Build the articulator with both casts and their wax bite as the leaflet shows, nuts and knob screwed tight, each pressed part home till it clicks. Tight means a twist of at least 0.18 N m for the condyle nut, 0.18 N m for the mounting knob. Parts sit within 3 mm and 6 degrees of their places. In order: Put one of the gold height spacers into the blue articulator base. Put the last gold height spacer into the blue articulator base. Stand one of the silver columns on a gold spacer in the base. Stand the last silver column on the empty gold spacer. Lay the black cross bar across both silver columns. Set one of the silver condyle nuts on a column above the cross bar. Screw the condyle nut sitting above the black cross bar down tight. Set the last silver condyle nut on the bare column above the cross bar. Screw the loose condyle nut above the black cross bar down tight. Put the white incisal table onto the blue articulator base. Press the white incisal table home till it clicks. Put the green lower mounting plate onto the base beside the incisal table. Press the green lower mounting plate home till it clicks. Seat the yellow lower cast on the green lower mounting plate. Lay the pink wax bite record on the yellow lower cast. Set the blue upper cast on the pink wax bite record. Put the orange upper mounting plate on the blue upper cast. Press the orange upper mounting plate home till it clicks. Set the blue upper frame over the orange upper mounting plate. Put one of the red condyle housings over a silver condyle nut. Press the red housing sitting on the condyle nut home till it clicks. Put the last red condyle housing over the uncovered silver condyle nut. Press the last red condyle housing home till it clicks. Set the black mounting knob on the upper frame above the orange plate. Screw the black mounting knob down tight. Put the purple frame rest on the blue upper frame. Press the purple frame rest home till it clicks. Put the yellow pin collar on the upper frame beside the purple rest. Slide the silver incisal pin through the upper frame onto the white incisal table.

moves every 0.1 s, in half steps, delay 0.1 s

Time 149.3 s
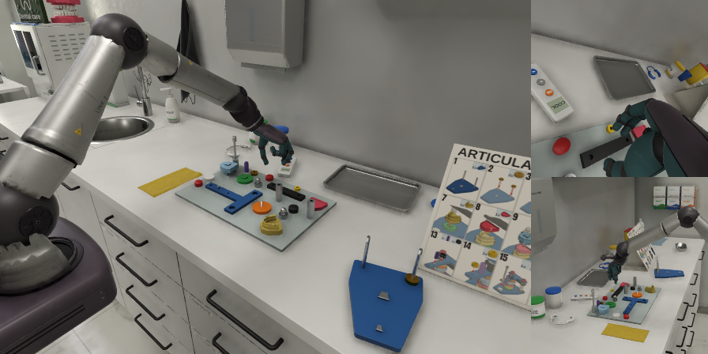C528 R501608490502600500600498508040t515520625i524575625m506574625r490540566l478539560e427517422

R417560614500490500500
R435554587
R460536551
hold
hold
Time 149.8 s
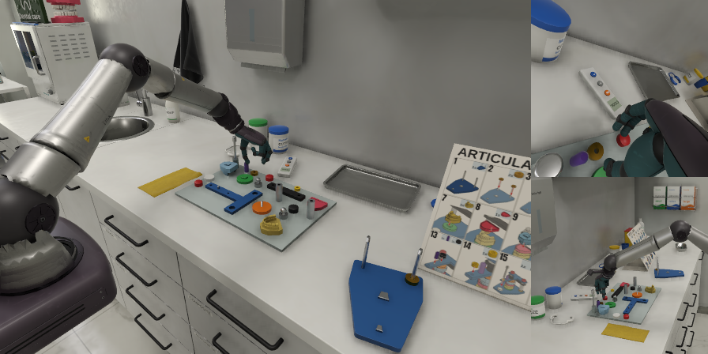C528 R488618508502600499599498513040t515520625i524575625m506574625r490540566l478539560e423528431

hold
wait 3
R502498496
R503498495
hold
R503498495
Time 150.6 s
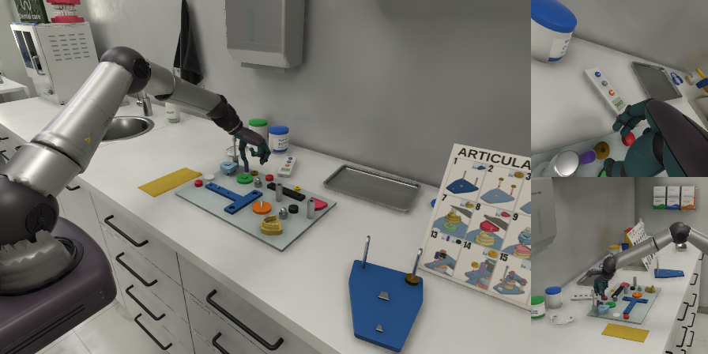C528 R488619509502600500599498513040t515520625i524575625m506574625r490540566l478539560e423528431

hold
hold
hold
R499526499t500503500i499499500m500499500
R497552500503498500500t500506499i499497500m500497499r500500498l501500498
R497562500t500503500i500498500m500498500r500500499l501500500
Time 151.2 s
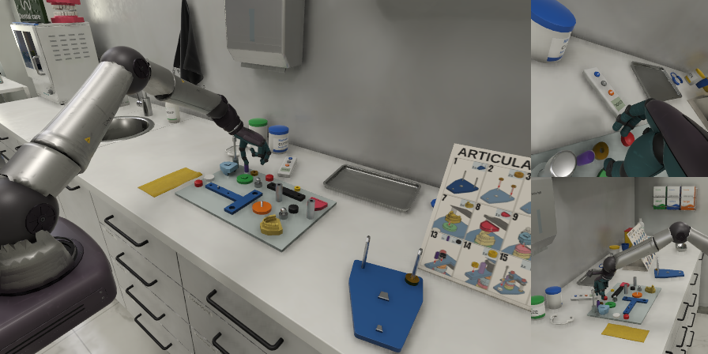C528 R488620509502600500599498513038t515521625i524574625m506574625r490540566l478539560e423530432

R500550500t500499500r500500501
R499528499500500500500r500500501l500500501
R499512499
hold
R500500497t500501500
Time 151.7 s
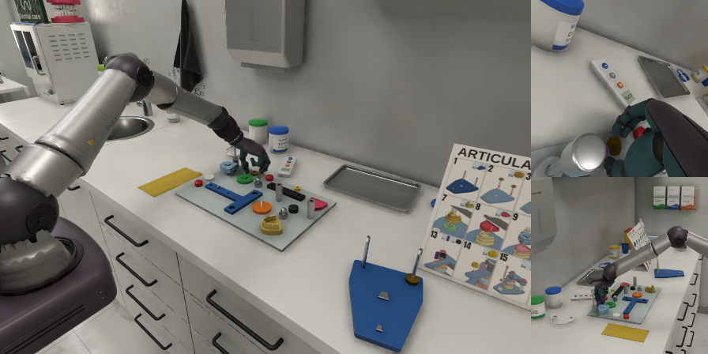C528 R488628509502600501599498513036t515522624i524572625m506572625r490540566l479539560e423533433

Rt500505499i500498499m500497499r500500499l500500499
Rt500503500i500497500m500497500r500500501l501500500
Rt500504500m500498500r500500499l500500499
Rt500500501r500500501l500500501
Rt500503500m500498500r500500499l500500499
R500500497t500499500m500499500r500500501l500500501
R500502497
R500506497m500501500
